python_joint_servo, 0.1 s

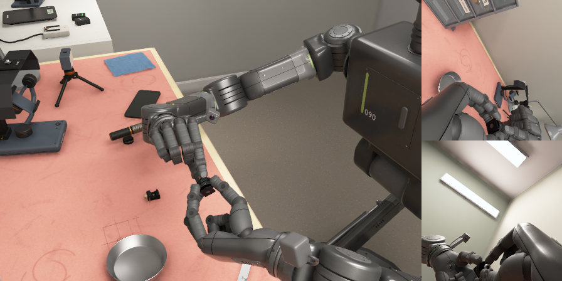R joints 76 15 -53 67 -24 42 99, 591 102 223, 7 95 -30, 7 30 95, 0, tips 15 35 125, 16 57 126, 7 43 74, -10 40 66, -22 39 60. L joints 72 50 -51 89 128 -42 71, 594 130 214, -8 -97 23, -84 19 51, 14, tips 15 -30 124, 24 -59 125, 7 -61 125, -10 -43 56, -22 -42 51. Torso joints 210. Camera 771 526 616, -34 -74 -58, -91 42 0
right.servo_j([1.322, 0.256, -0.919, 1.170, -0.417, 0.727, 1.719])
right.gripper.move(0.000)
right.move_thumb(0.015, 0.035, 0.125)
right.move_index(0.016, 0.057, 0.126)
right.move_middle(0.007, 0.043, 0.074)
right.move_ring(-0.010, 0.040, 0.066)
right.move_little(-0.022, 0.039, 0.060)
left.servo_j([1.265, 0.875, -0.890, 1.546, 2.238, -0.727, 1.244])
left.gripper.move(0.014)
left.move_thumb(0.015, -0.030, 0.124)
left.move_index(0.024, -0.059, 0.125)
left.move_middle(0.007, -0.061, 0.125)
left.move_ring(-0.010, -0.043, 0.056)
left.move_little(-0.022, -0.042, 0.051)
torso.move(0.210)

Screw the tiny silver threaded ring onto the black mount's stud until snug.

right.servo_j([1.323, 0.255, -0.920, 1.169, -0.417, 0.727, 1.720])
right.move_thumb(0.015, 0.039, 0.124)
right.move_index(0.017, 0.051, 0.125)
right.move_middle(0.006, 0.043, 0.074)
right.move_little(-0.021, 0.039, 0.060)
left.gripper.move(0.000)
left.move_thumb(0.018, -0.055, 0.115)
left.move_index(0.021, -0.046, 0.121)
left.move_middle(0.006, -0.049, 0.119)
left.move_ring(-0.011, -0.042, 0.056)
